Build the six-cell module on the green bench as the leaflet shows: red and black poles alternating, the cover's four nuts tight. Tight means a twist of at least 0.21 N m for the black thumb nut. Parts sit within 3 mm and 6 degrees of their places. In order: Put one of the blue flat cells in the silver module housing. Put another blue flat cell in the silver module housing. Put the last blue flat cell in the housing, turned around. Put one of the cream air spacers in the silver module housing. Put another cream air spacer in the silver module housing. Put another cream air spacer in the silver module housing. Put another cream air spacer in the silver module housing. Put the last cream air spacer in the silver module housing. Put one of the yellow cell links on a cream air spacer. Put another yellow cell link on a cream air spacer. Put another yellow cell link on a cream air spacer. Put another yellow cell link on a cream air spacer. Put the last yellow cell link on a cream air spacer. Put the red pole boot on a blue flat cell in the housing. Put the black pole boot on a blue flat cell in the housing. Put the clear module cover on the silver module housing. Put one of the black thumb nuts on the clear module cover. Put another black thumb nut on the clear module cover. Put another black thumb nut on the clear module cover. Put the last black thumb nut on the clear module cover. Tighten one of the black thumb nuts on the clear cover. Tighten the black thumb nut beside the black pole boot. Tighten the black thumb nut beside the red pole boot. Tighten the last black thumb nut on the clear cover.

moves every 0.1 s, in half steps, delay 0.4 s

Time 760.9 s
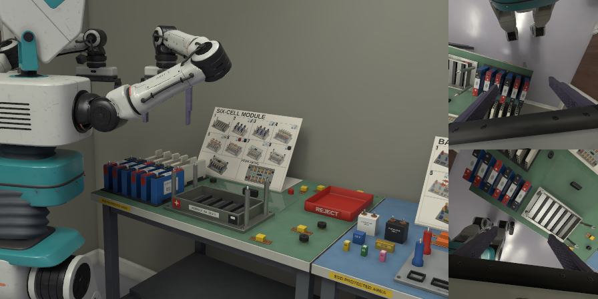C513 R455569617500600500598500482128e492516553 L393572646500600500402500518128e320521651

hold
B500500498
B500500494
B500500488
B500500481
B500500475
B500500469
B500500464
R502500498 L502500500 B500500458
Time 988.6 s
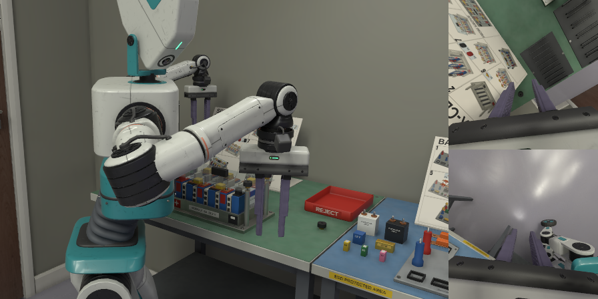C513 R525594465500600500400500509031e468552423 L475594732500600499412500453044e415551694

L488584549504504502500
L497598526
L503602512
L502596504
L502574500
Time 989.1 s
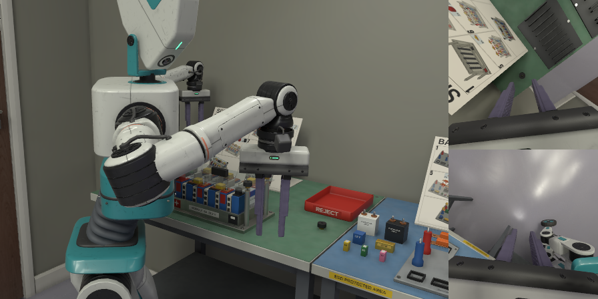C513 R525594465500600500400500509031e468552423 L468610754500600499409499459044e423551696

L502548500
L502522500
hold
hold
hold
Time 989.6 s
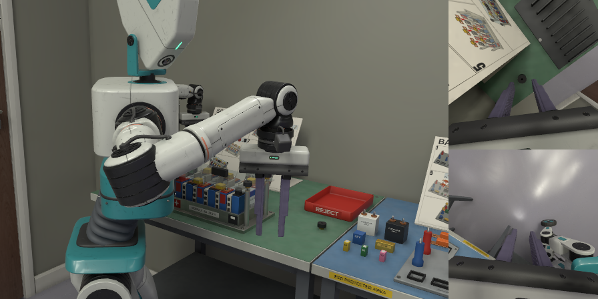C513 R525594465500600500400500509031e468552424 L468630755499600500409499459044e424553696

L502508500
L504520500
L504536500500502500500
L502544500
L500540500
L500530500
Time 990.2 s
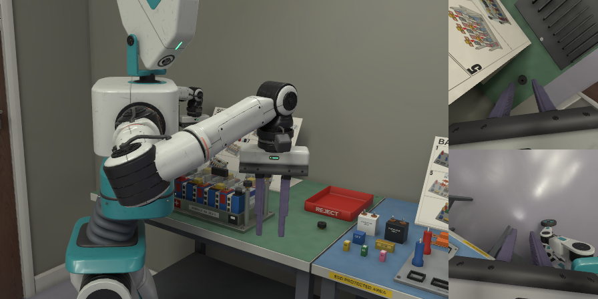C513 R525594465500600500400500509031e468552424 L469631755500600500409500459044e424553696

L500518500
L500510500
hold
hold
L500500500500500500460
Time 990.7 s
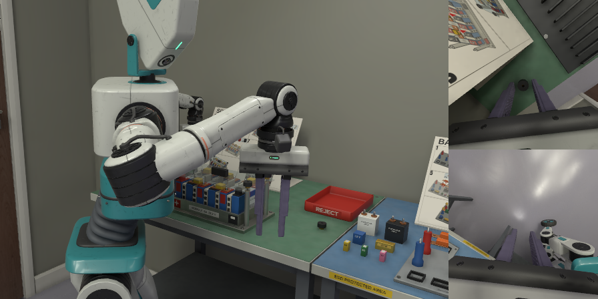C513 R525594465500600500400500509031e468552424 L469641755500600500409500460044e427555696

L500500500500500500460
L500500500500500500460
L500500500500500500460
L500500500500500500490
L500500500500500500490
L500500500500500500490
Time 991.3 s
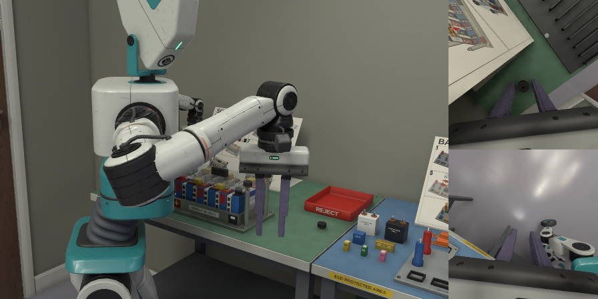C513 R525594465500600500400500509031e468552424 L469642755500600500409500460031e427555696

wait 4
L500484500
L500462500
L500430500
L500406500
L500394500
L500392498500500500500
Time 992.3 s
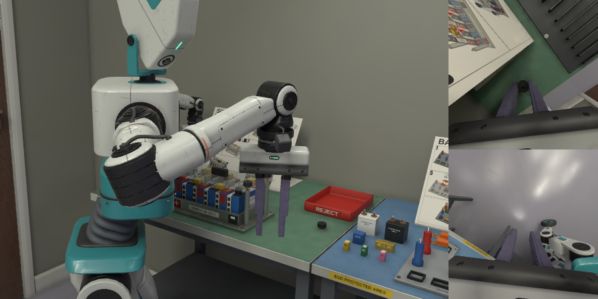C513 R525594465500600500400500509031e468552424 L469638755500600500408500460027e426554696

L503396488
L511402471
L523428443
L532456418e474500495
Re502502500 L537480402498502500500e474506495
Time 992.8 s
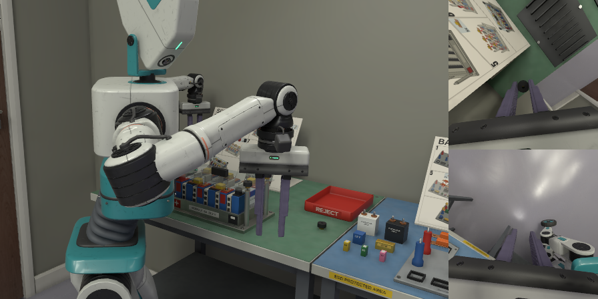C513 R525594465500600500400500509031e468552424 L469610754501600500408501460027e422551696

L541494396498504500500
L543502394
L541504394496502500500
L541502394
L543502394496502500500
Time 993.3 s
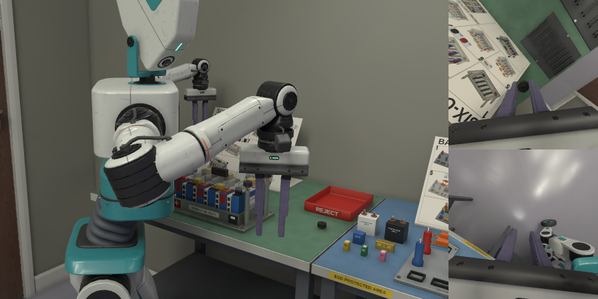C513 R525594465500600500400500509031e468552424 L478598732500600502408501461027e416551694

L543504392
L543504392498504500500
L541502394
L541502394496502500500
L541502396496502500500e554498507
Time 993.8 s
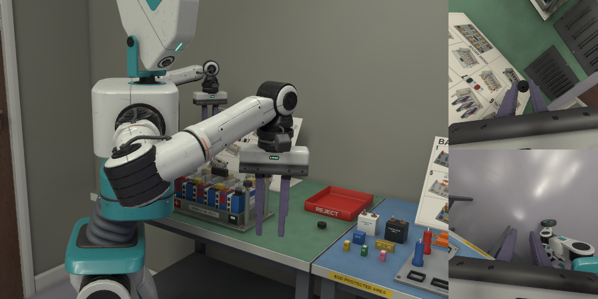C513 R525594465500600500400500509031e468552424 L489599704500600501407500462027e417551695

Re496494500 L541502396498502500500e562492505
Re498500500 L541502396e570492501
L541500398498502500500e578498496
L541500398498504500500e586498492
L541500396e589492486
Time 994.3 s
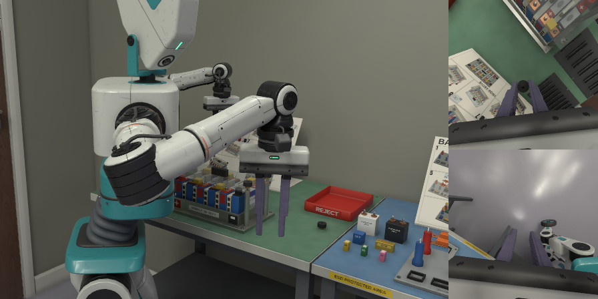C513 R525594465500600500400500509031e468551423 L500599675500600501407500464027e431551696

L541502396e595492477
L541502398498502498500
L539502398
L539500398498502500500
L541500398500504500500
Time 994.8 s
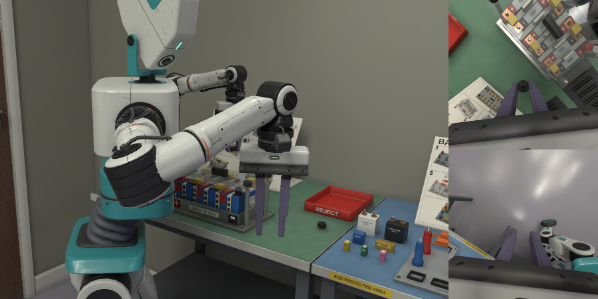C513 R525594465500600500400500509031e468552424 L512599646500600501406500466027e456549693

L541500398
L539500400e577488436
L538500406498502498500
L529500429
L518500455
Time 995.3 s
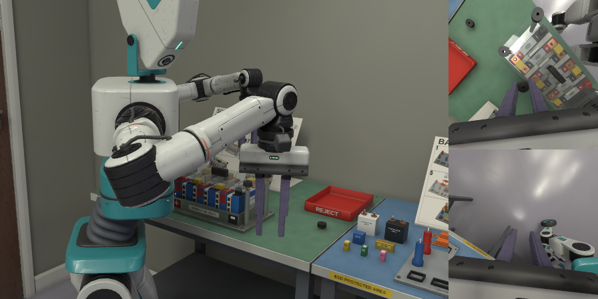C513 R525594465500600500400500509031e468552424 L523599618499600501405499468027e483548679

L509500480
hold
L500500500
hold
B500500501
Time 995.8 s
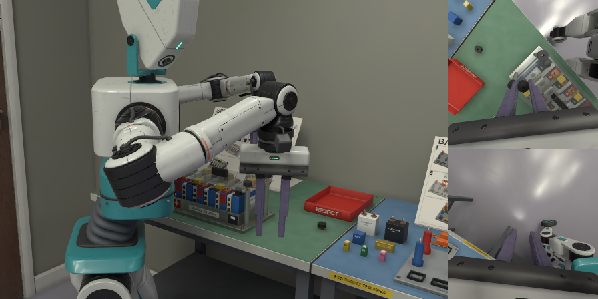C513 R525594465500600500400500509031e468552424 L530600601500600500405500469027e495546666

B499500507
B499500518
B498500531
B497500542
R500500502 B495500553
R500500502 L498500502 B495500561
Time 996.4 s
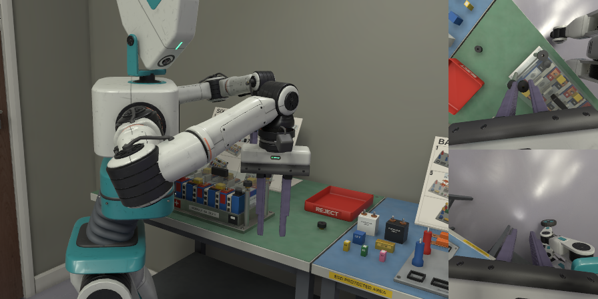C513 R527594467500600500400500506031e471552424 L528599603500600500406500467027e492546668

B494500568
R502500502 B494499572
B494499574
B494499573
B494500571
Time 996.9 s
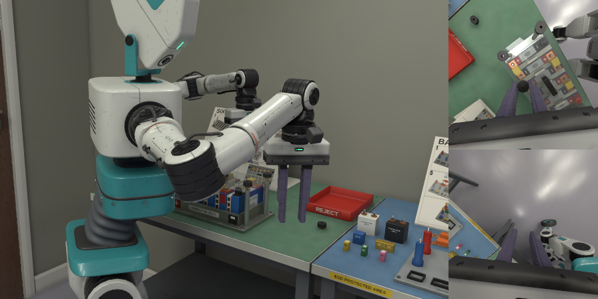C513 R542594489500600500401500485031e496552435 L514600622500600500415500448027e465546678

B495500566
B496500559
B496500550
R500500498 B497500540
B498500528
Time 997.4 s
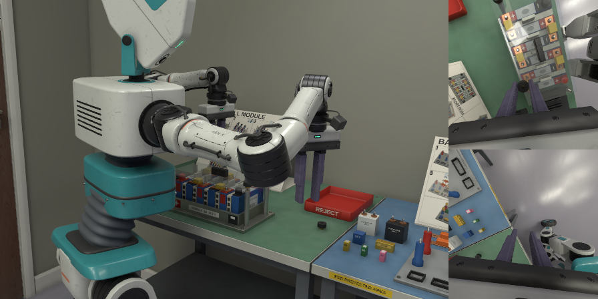C513 R554594523500600500410500457031e524552456 L488600642500600500434500425027e428546681

R500500498 L502500500 B499500515
L504500498
R500500498
hold
hold
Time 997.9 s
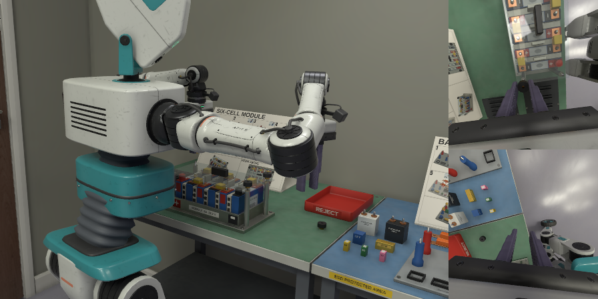C513 R556594537500600500415500447031e535552469 L477600648500600500443500418027e409546679

hold
L498514500
L498528500
L498530500
L500524500
L500520500
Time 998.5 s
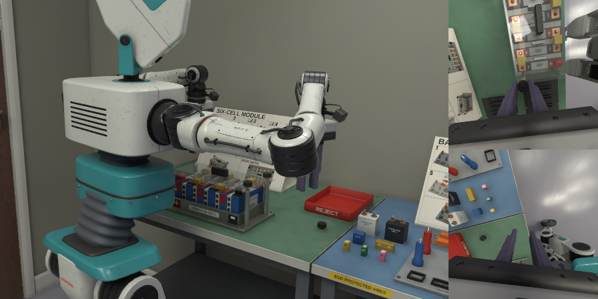C513 R556594536500600500415500447031e535552469 L477600647500600500443500418027e410547679

L500518502
L500514502
L500510500500500500511
hold
L500502500
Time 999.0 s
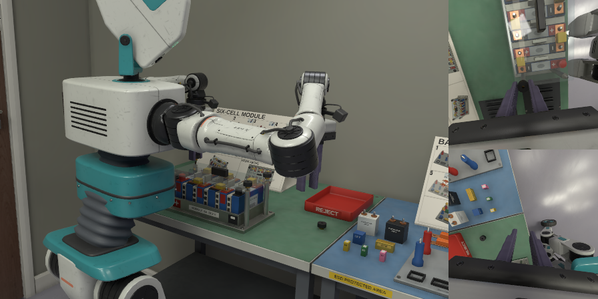C513 R556594536500600500415500447031e535552469 L477607648500600500443500418027e409550679

hold
hold
hold
hold
hold
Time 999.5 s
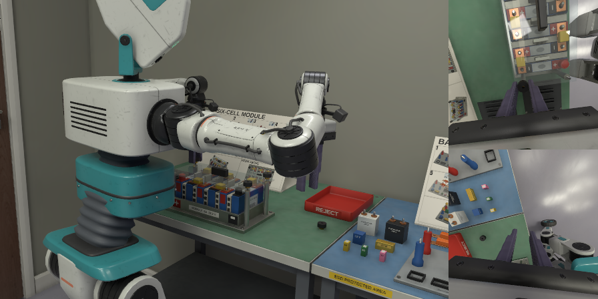C513 R556594537500600500415500447031e535552469 L477609648500600500443500418038e409551679

R507508512500500500512 L500484500
R513520527 L498466500
R522536551500502500500 L488444507
R531548569500504500500 L471430513e470454503
R536554578 L443446525e438452507
R538558580502502498500 L420472536e410478510
R538558582502504498500 L406492541
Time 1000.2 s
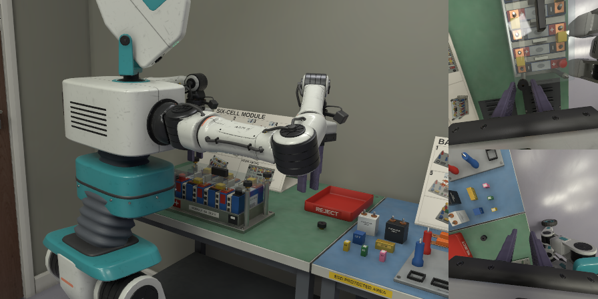C513 R558599543500600500415500447031e539551473 L476602648500600500443500418038e408548679

R538556582 L404498541
R538558582502504498500 L406500539
R538558582 L406500539
R538556580502502498500 L404502541
R536552574502502498500 L406502543
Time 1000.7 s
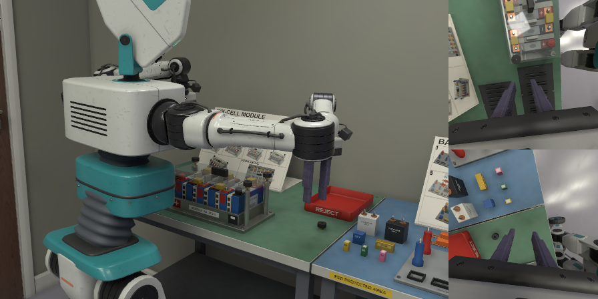C513 R568613562499600499414499450043e550549492 L457594656501600500443500418038e384543681

R527540557502502498500e513506561 L406500541
R518524537 L404500541
R511510517502502498500 L406500541
L406500541
L408500538
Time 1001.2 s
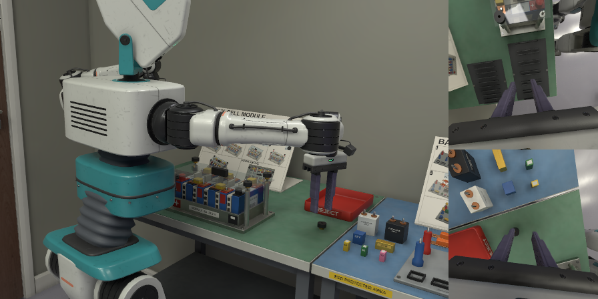C513 R577628583499600499412499452043e556553514 L431594668501600500443500418038e355547673

L416500536
L435500527
R500500502 L459500518
L482500509
hold
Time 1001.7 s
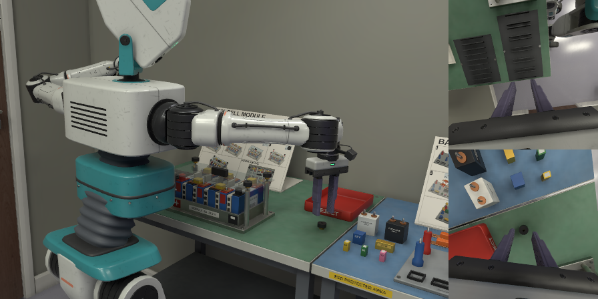C513 R579630587500600500412500453043e556553516 L403594679501600500443500418038e334551658

L500500500
L500500500
hold
R500506498
R498516496
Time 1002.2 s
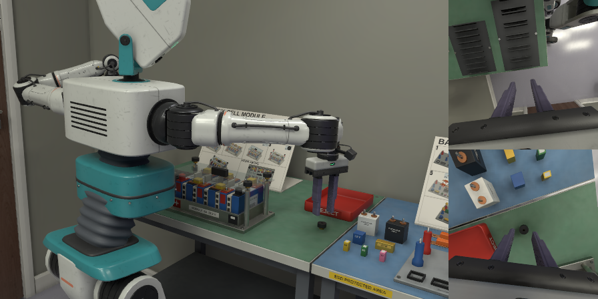C513 R579630587500600500412500453043e556553516 L397594682500600500443500418038e331551655

R498534496
R500544500
R500540500
R500530500
R500520500
R502510500
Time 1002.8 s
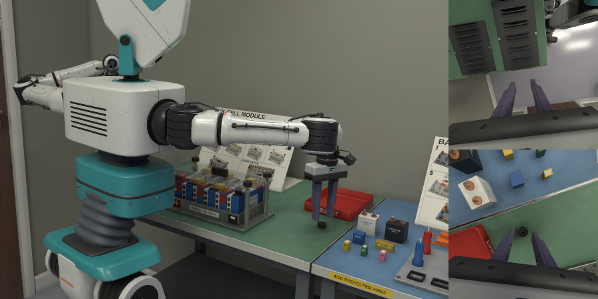C513 R579637586500600500412500453043e556555516 L397594682500600500443500418038e331551655

R500504500
R500502500
hold
R500500500500500500460
R500500500500500500460
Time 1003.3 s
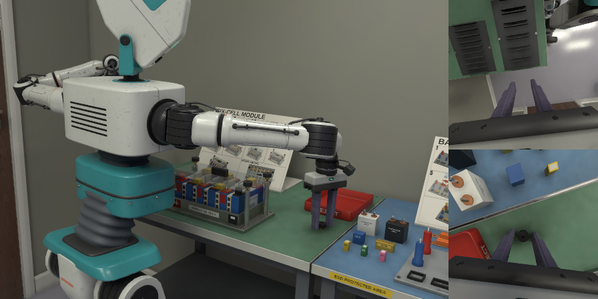C513 R579642586500600500412500453043e556557517 L397594682500600500443500418038e331551655

R500500500500500500460
hold
R500500500500500500460
hold
hold
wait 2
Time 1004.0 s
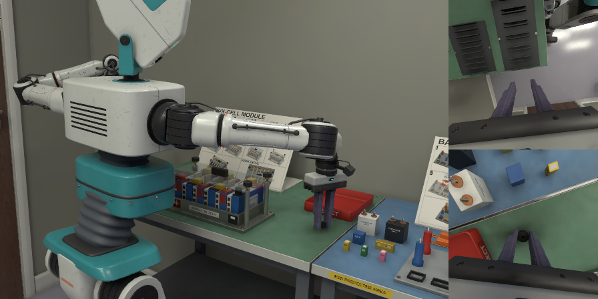C513 R579642586500600500412500453027e556557517 L397594682500600500443500418038e331551655

hold
R498484500
R494466502
R476446507
R457432514
R441428519
R431428521
R429430521498502502500
R429430521e499466520
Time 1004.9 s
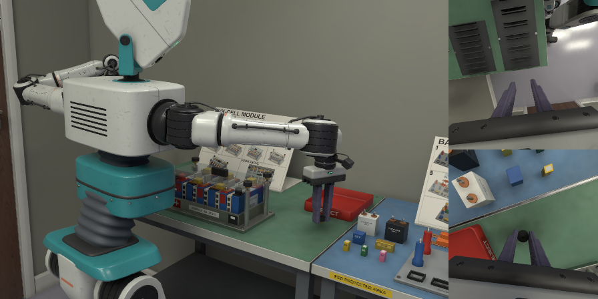C513 R574631588501600501412501453027e556553515 L397594682500600500443500418038e331551655

R429430523e499466524 Le500500500
R427430524e499472526
R423440526e498470536
R417454526500502502500
R409472528
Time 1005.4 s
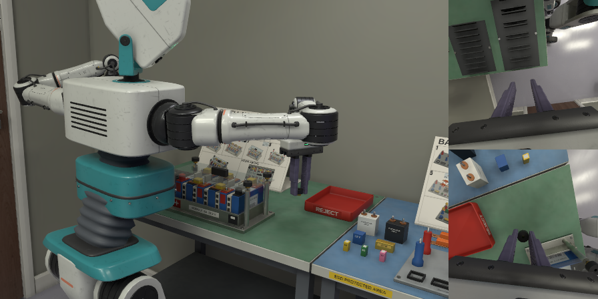C513 R556613593501600500411501453027e556546519 L397594682500600500443500418038e332552655

R405490531
R403498531
R401498531500502502500
R401498531
R401498531e475482573
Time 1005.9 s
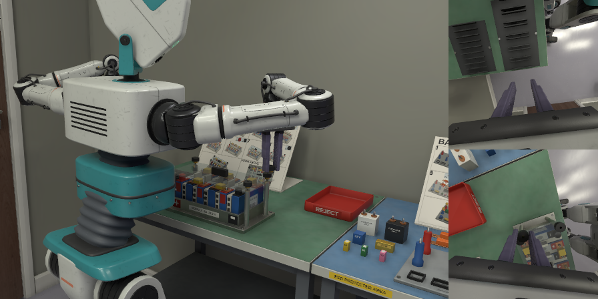C513 R531600602500600500411500454027e555540531 L397594682500600500443500418038e331551655

R401500531e469480574
R401500531500502500500
R403498531
R401496531
R401498531502502502500
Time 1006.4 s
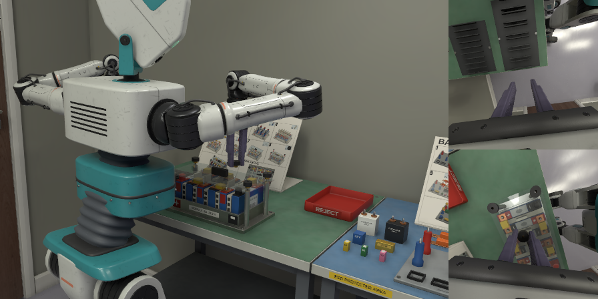C513 R506600609500600499411500455027e549535551 L397594682500600500443500418038e331551655

R403498531
R405498531
R411498528
R435500521
R459500514502502502500
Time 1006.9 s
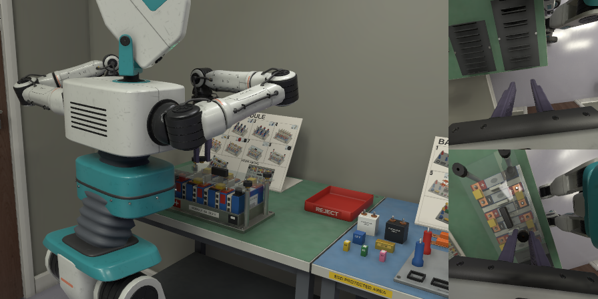C513 R479599618500600499410500457027e535532572 L397594682500600500443500418038e332551655

R480500507
hold
hold
hold
R502514500
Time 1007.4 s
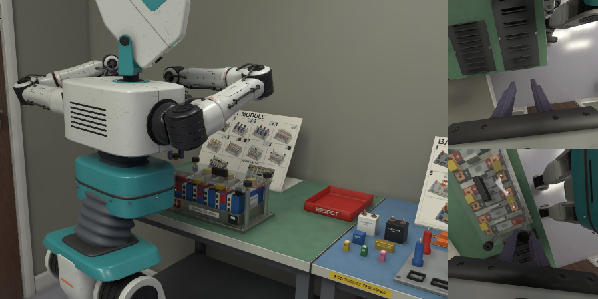C513 R460599624500600500409500458027e523531582 L397594682500600500443500418038e332551655

R502528500498500500500
R502530500
R500526500
R498520500
R500518500
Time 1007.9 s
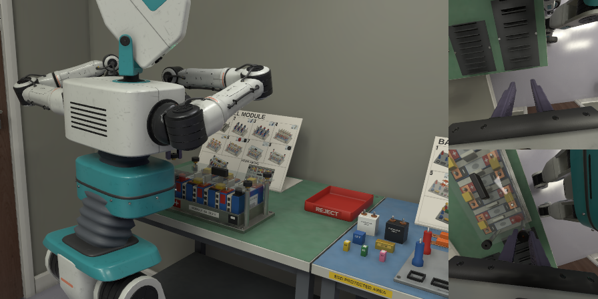C513 R460601624500600500409500458027e524533583 L397594682500600500443500418038e331551655

R500514500
R500510500500500500511
hold
hold
hold
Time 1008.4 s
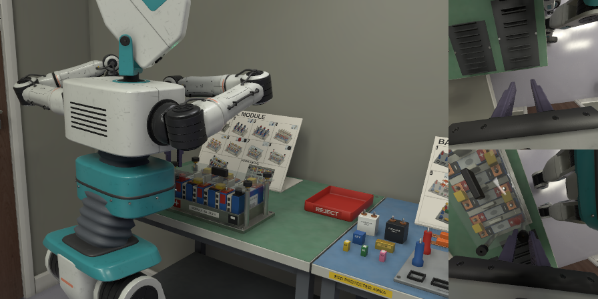C513 R460608624500600499409500458027e524535583 L397594682500600500443500418038e331551655

hold
hold
hold
hold
R500486500 L514500493500486500504
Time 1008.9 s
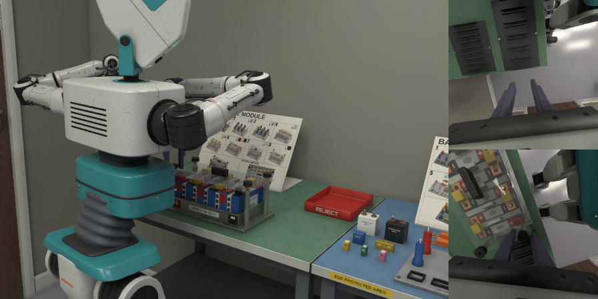C513 R460609624500600499409500458038e524536583 L397594682500600500443500418038e331551655

R502468498500498500500 L531502486500466500500
R512442491500484500500 L557504477500440500500
R525428485500466500500 L578506466500418500500
R545448470500440500500 L590508462500408500500
R560476457500416500504 L592508462500406500500e573488553
R566496455500406500500 L592508460500404498500e576486548
R566506455500406500500 L590506460500402498500e584486544
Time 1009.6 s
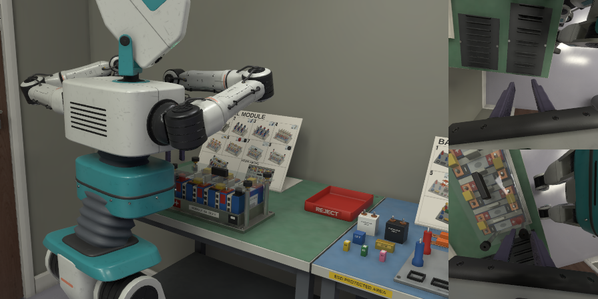C513 R463597622500600500416500446038e526531580 L409595677500600500482500402042e339550662

R568510451500404498500 L590506462500402498500e590486540
R570510451500402498500 L592506462500400500500
R570510451498400498500 L594508459500398498500
R572508450498400498500 L596508459500398498500
R570508453498400500500e538526422 L596508459500400498500
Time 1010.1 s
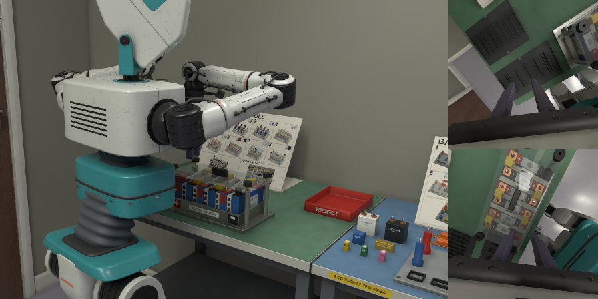C513 R481595609500600501486501401042e542537565 L434597666499600500567500426042e362547676

R570510451498400500500 L594508459500400500500
R570510451500400498500e526506411 L592506460500402498500
R570508451500400498500e520498407 L588506462500406498500
R568506453500402498500 L569504471500426498500
R564508455498408500500 L545504482502452500500
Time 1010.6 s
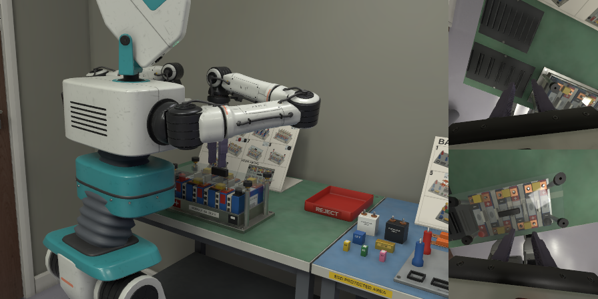C513 R500598596499600500573501431042e553546544 L461599655499600500599501513042e392544681

R550506464498428498500 L522502491502474498500
R533504476500452498500
R516502489500474498500
L500500500
hold
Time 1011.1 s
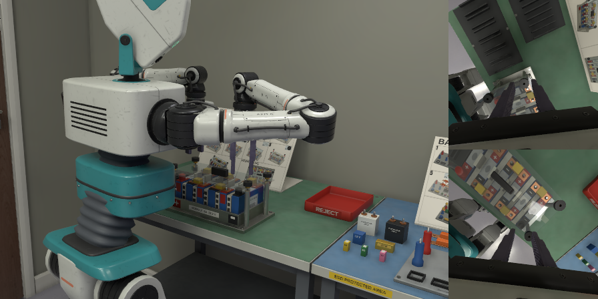C513 R519600583499600500599501514042e556549521 L477600648500600501575500567042e409541678

hold
R500516500500492500500 L500516500498494500500
R502532500500484500500 L502532498498490502500
R502536500500488500500 L500536500
R500528500 L500530500500498500500
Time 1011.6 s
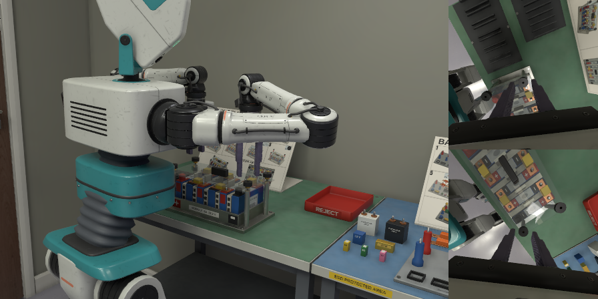C513 R520600582500600500598500522042e556550519 L477601648500600500574499567042e409541678

R500520500 L500520500
R500512500 L500512500
hold
hold
R500500500500500500473 L500500500500500500473
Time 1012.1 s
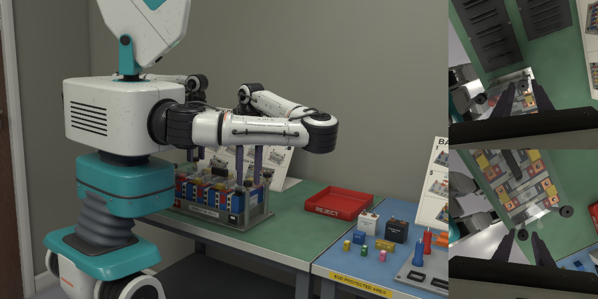C513 R520608582500600500596500529042e556554518 L477608647500600499571501570042e409545679

Le498494500
hold
hold
hold
hold
hold
